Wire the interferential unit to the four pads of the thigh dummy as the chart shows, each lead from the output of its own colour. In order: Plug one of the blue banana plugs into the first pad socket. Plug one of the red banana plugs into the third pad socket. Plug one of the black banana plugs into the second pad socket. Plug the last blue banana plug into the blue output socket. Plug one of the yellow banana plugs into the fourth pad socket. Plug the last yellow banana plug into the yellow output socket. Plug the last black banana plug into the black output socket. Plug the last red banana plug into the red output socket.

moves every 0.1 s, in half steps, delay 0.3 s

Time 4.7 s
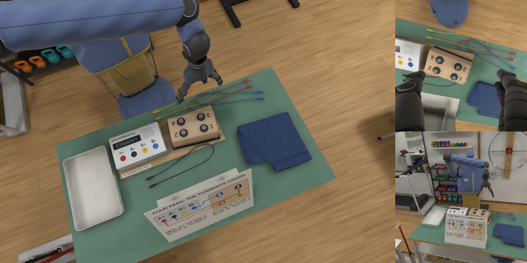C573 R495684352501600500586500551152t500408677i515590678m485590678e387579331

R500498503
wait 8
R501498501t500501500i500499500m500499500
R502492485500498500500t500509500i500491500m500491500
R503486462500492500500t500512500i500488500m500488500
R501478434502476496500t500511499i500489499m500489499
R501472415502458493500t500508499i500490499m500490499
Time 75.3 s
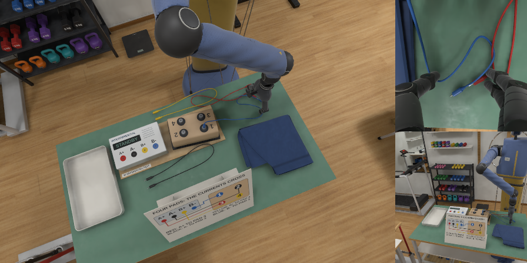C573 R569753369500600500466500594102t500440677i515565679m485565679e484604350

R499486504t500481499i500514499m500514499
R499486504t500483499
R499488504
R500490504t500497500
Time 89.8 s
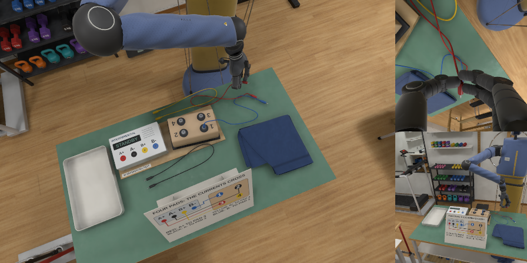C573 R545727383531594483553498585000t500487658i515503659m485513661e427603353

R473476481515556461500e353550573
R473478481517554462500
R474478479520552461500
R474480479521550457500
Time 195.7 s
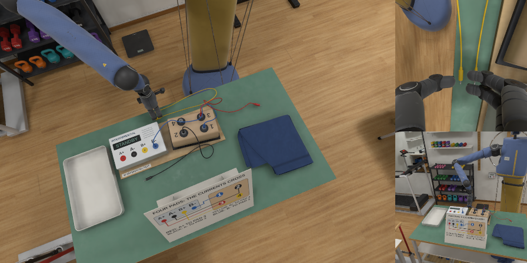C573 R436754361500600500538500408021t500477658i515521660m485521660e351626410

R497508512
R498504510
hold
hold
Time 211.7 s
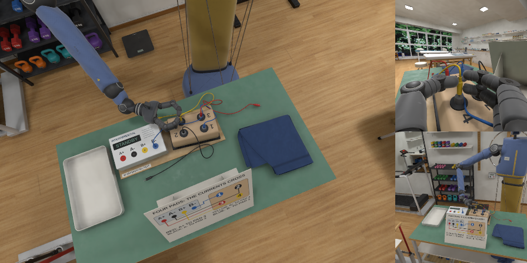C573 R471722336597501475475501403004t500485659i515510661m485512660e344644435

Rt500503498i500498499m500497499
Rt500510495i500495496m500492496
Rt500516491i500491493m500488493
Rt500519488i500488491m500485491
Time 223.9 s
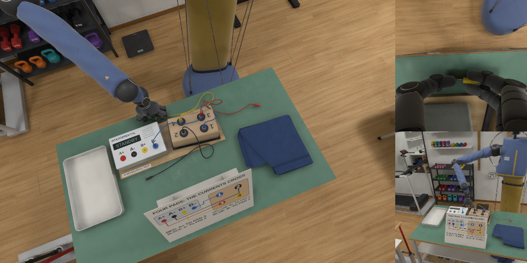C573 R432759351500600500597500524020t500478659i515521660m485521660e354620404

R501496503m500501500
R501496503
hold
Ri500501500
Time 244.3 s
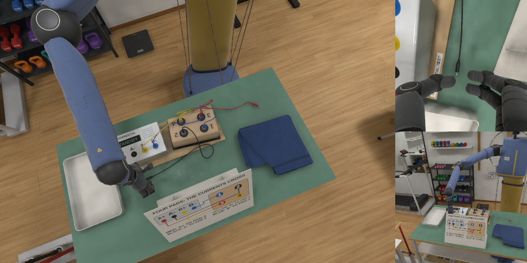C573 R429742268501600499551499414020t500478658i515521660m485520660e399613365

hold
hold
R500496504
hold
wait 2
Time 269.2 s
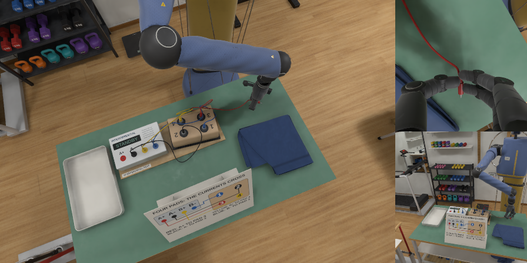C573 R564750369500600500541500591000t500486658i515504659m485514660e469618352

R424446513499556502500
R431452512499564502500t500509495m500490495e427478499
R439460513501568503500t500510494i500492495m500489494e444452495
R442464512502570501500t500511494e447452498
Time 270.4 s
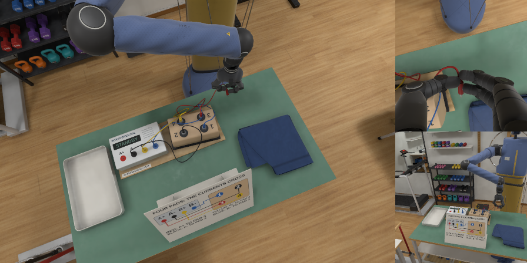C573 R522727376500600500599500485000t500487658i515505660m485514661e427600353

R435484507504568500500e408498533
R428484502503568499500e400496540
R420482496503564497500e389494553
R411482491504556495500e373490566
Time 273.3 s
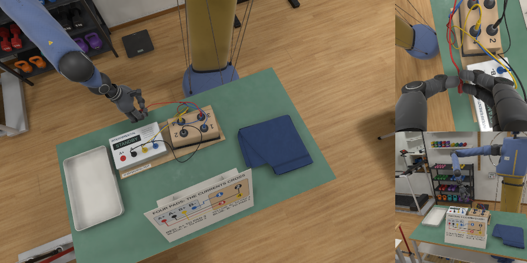C573 R430715344530595502509500400001t500486659i515505660m485513661e339593419

R503496503
hold
R503496503
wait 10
R497496492501500498500
R486498480
R473500464501498498500
R465502452501496498500
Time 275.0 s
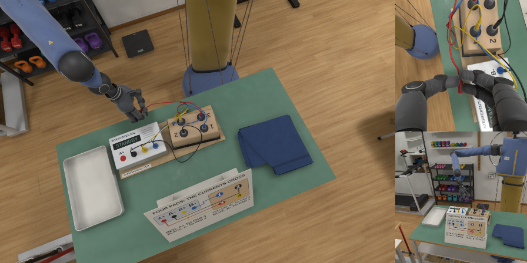C573 R430715343531595503509500400000t500486659i515505660m485513661e339593419

R460502443501498498500
R458502443499500497500
R457502445499500497500e513502477
R456502448499500497500e515498474
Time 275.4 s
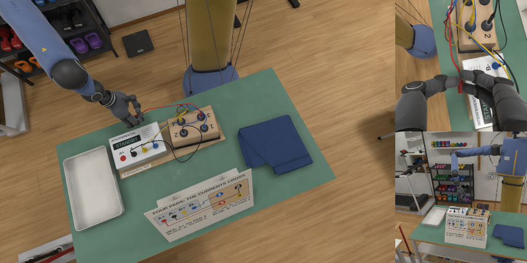C573 R423716333533594504511501401000t500486659i515505660m485513661e341594416

R459500452499500497500
R459500456499500497500
R462500459499500497500
R464500460499502497500
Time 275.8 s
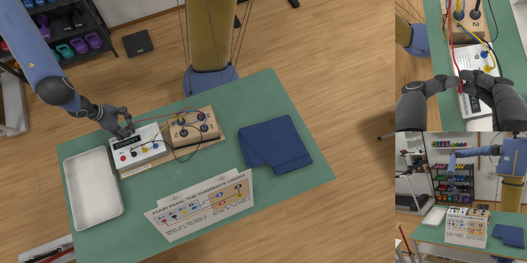C573 R414716323535594504511501401000t500486659i515505660m485513661e344593412

R461500461499502497500
R461500461499502497500
R461500461499504497500
R461500463499504497500
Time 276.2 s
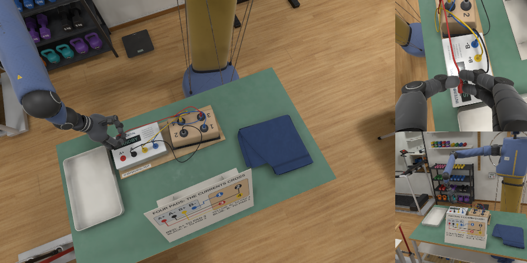C573 R406717313538593504510500401000t500486659i515505660m485513661e347594408

R460500465499504497500e523504468
R460500465500504496500e527504465
R462500466500506496500e527508465
R463502468501506498500e527514465
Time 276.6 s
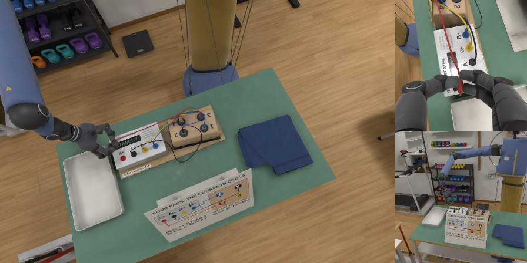C573 R397718305540592503508500400000t500486659i515505660m485513661e350595403

R472496474499504497500
R482496485
R491494494
R500496500
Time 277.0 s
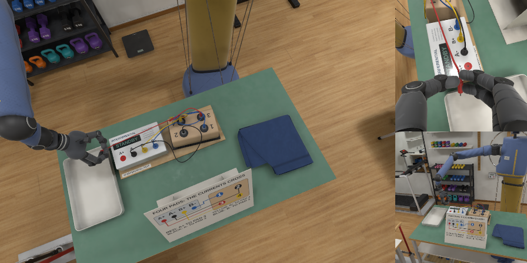C573 R389719297543590502505500400001t500486659i515505660m485513661e354596398

hold
hold
hold
R508498501498506495500
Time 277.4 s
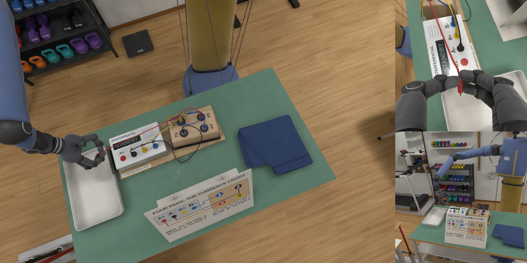C573 R387719296544590502504500400001t500486659i515505660m485513661e354596398

R516498502496512488500
R520500504492520476500i500495497
R520500504486528464500t500508495m500492496e454540563
R517500505486530460500t500509495i500493496m500491496e454548574
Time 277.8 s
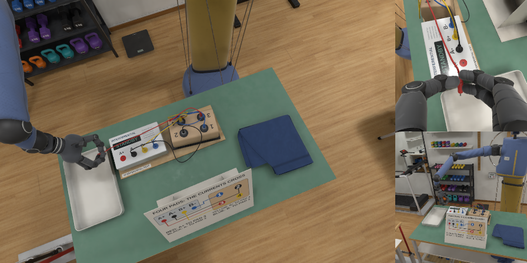C573 R388719295547588499500498400000t500486659i515505660m485513661e353598400

R517498505487528461500t500510494i500492495m500490495e463554572
R518500503489526463500t500511493i500492495m500490494e470556559
R518500503488524465500t500512493i500491495m500489494
R516500502490522466500
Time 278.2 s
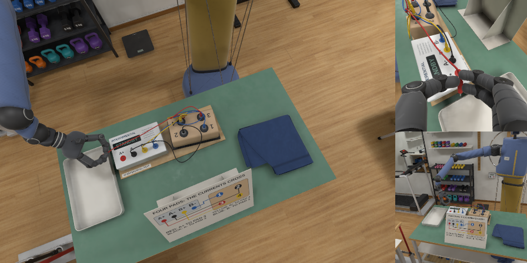C573 R393719295566573481480493402000t500486659i515504660m485512661e343606415

R513500505490520466500
R514502503490518466500
R514504503492516467500
R512504503493516467500
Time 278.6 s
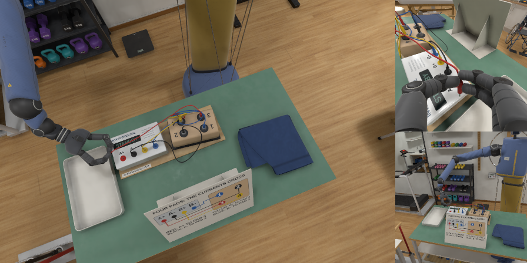C573 R396720294578552465462494408000t500486659i515503660m485512661e339615426

R512506503492516467500
R514508503492516467500
R516514504492516467500
R518518503492514465500
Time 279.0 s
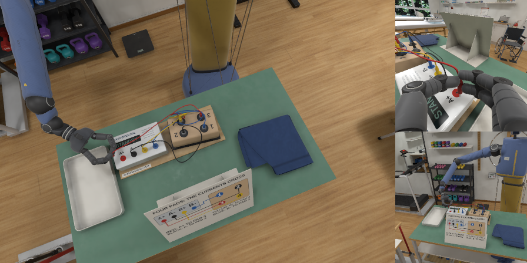C573 R399721293583532454452500413000t500486659i515503660m485512661e338627433

R514522503495510474500
R512520503
R508510501i500492495
Rt500508495i500495497m500492496
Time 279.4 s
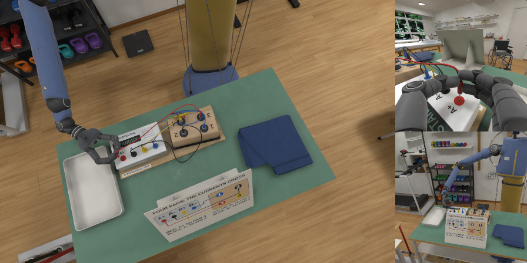C573 R401724293584515447446507416000t500486659i515503660m485512661e342642438

Rt500506496i500496498m500494497
hold
hold
hold
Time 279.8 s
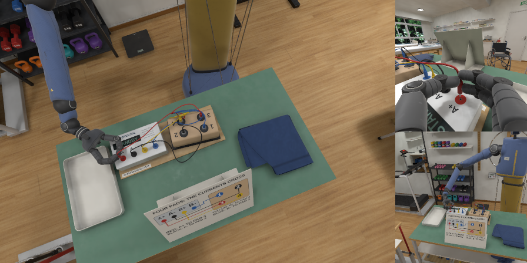C573 R402726293583514446445507417000t500486659i515504661m485512661e343644438

hold
hold
hold
hold
R501496503
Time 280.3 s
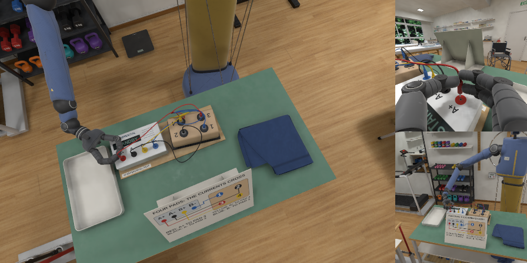C573 R402726293583514446445507417000t500486659i515504661m485512661e344644438

hold
hold
hold
hold
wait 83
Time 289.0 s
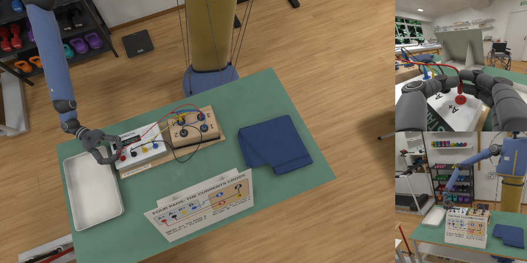C573 R402726293583514446445507417000t500486659i515504661m485512661e344644438

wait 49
Rt500507496i500495497m500493497
R502500501496500494500t500509495i500494496m500492496
R502506501491500490500t500510495i500493496
R504512501491500490500t500511494i500492495m500490495
R501510503t500509495i500493496m500491496
R503508503
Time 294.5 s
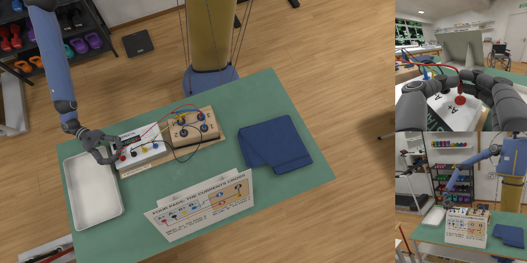C573 R402727293584509446446506416000t500486659i515504661m485512661e345648438

R501504503
R501504503t500510494
R501508503t500511493i500492495m500490495
R503512503t500513492i500491494m500489494
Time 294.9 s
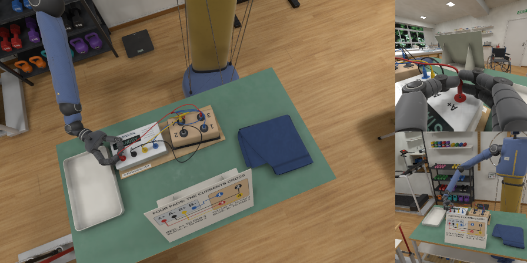C573 R402729293584506446446506416000t500486660i515504661m485512661e348652438

R503516503t500514491i500490493m500487493
R503520503t500516489i500488492m500486491
R502498501500500500500t500518488i500486491m500484491
hold
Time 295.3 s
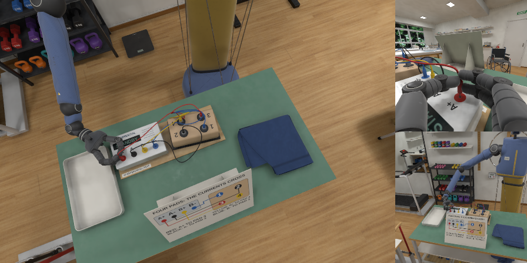C573 R402729293584506446446505416000t500486659i515503660m485512661e348653437

R504498501m500484490
hold
hold
hold
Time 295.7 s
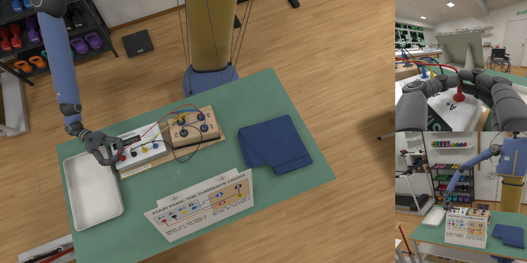C573 R402729292584506446446505416000t500487659i515502660m485511661e348652437

R503502503
R503504503
hold
hold
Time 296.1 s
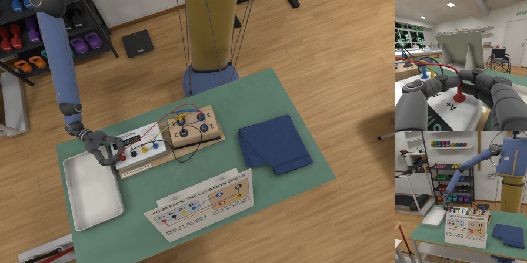C573 R402729293584505446446505416000t500487659i515502660m485512661e348652437

hold
R502498505502500501500
R502494505
R500494504502500501500
R498494506t500515490i500490493m500487492
R498496506t500514491i500491494m500488493
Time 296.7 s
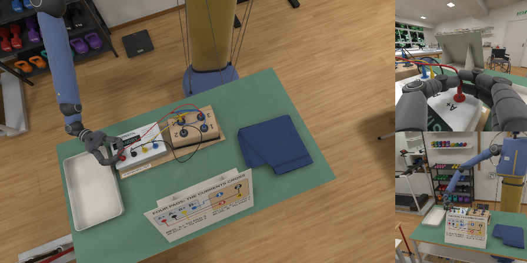C573 R402729293584506446446505416000t500487659i515502660m485512661e348652438

R500500504
R503502503
R503504503
R503508503
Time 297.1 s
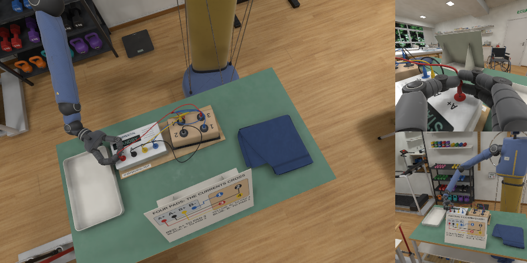C573 R401729293584507446446506416000t500486660i515502660m485512661e347651438

R505510504t500515490i500490493m500486492
R505510504t500517489i500488492m500485491
R503512503t500519487i500487491m500483490
R503514503
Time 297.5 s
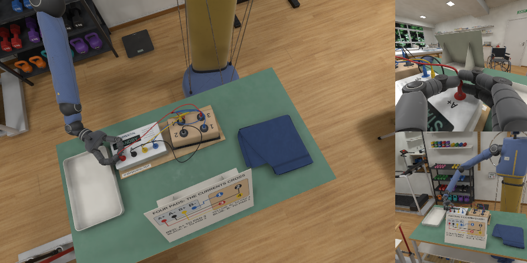C573 R402730293584506446446506416000t500486659i515502660m485512661e348653438

R503516503
R502520505
R502520505
R501496503500500500500
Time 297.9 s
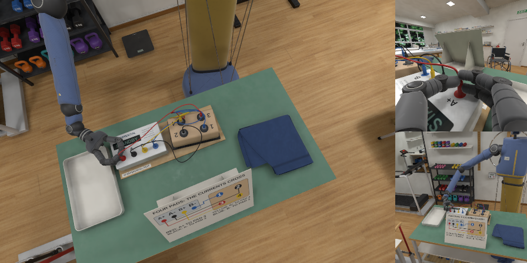C573 R402732293584506446446505416000t500487659i515502660m485512661e349654437

hold
R501498503
hold
hold
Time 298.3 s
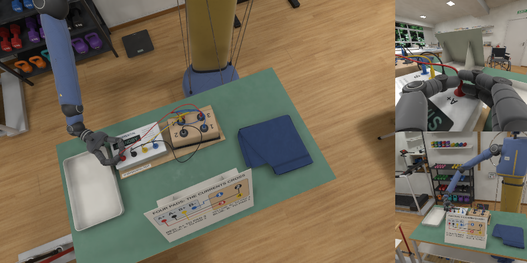C573 R402732293584506446446506416000t500487660i515502660m485512661e349654437

hold
R502500505
R502504505
hold
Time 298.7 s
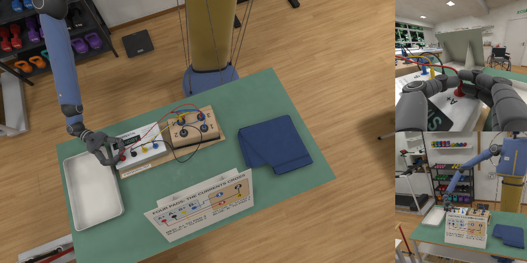C573 R402732293584506446446505416000t500487660i515502660m485512661e349654437

R502504505502500501500
hold
hold
R502498505
R502494505
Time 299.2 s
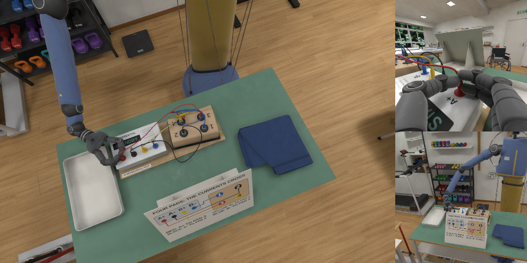C573 R402732293584506446446505416000t500487660i515502660m485512661e349654437

hold
hold
hold
Rt500516488i500490492m500485491
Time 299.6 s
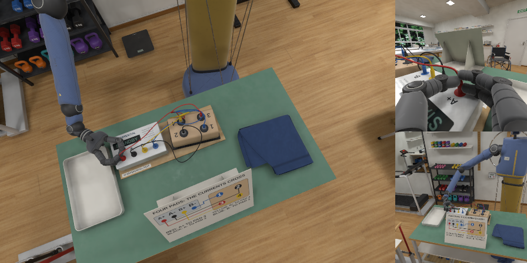C573 R402732293584507446446506416000t500487660i515502660m485512661e349654437

Rt500506495i500501497m500494495
Rt500495500i500514500m500505498
Rt500491499i500517500m500509498
Rt500490500i500516501m500509500
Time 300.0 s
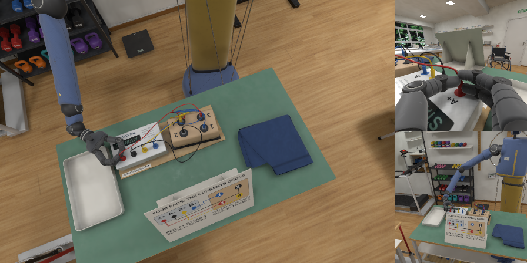C573 R402732293584507446446506416000t500487660i515504660m485512661e349654437

Ri500508501m500506501
Rt500498500m500502501
hold
R496494505t500501500
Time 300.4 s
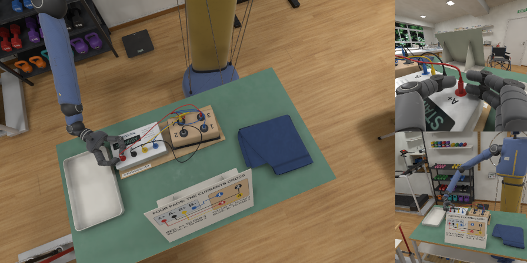C573 R402732294584507446446506416022t500477659i515521660m485521660e349654438

R487490512
R472484521
R457476533
R448460544499494502500
R455440555497486503500
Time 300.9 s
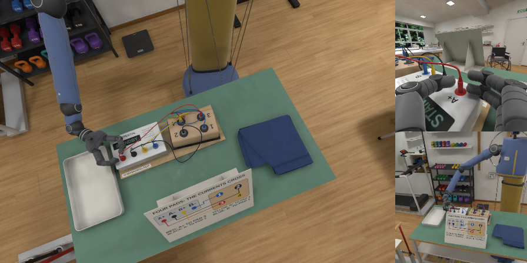C573 R400731295584507446446506416021t500478659i515521660m485522661e347652440

R463418561496476505500
R470408566495466507500
R475412557495466507500
R483432543497476503500
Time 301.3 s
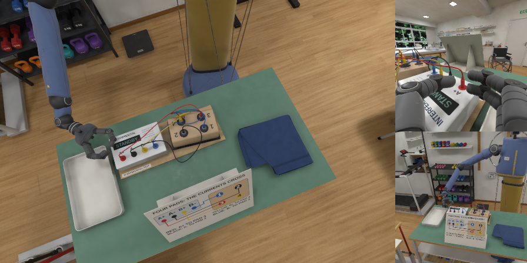C573 R389720306588508454453503412021t500478659i515521660m485522661e339641446

R492460527499486502500
R497482514
R502492505
hold
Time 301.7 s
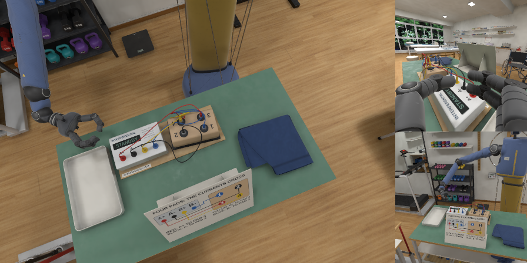C573 R385706316594510468468500405021t500478659i515521660m485522661e334627446

hold
hold
hold
hold
